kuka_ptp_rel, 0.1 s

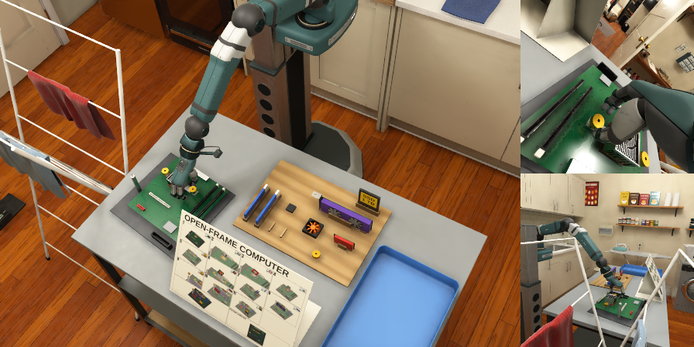R joints 97 66 68 9 0, -9 -717 52, 0 0 -100, -12 -99 0, 38, tips 14 20 124, 24 72 125, 7 73 125. Torso joints 750. Base. Camera 846 -1330 1547, -38 43 -82, 83 55 -9

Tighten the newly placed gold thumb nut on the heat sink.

PTP_REL {A1 -0.63, A2 0.08, A3 -0.21, A4 0.30, A5 0.13}
GRIP(36.5)
